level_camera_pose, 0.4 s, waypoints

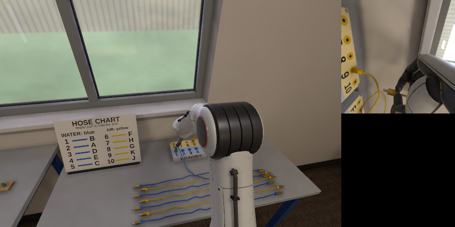R 192 596 762, 76 54 35, -40 -3 92, 0, tips 22 51 155, 27 77 158, 9 64 89, -15 61 79, -32 60 72. Base. Camera 774, 0 56 83, 100 0 0
R548649440576554535460497592000t500500500i500500500m500500500r500500500l500500500 B500500500

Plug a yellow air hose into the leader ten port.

R548657443579549538458497591000t501522488i504476483l501500500
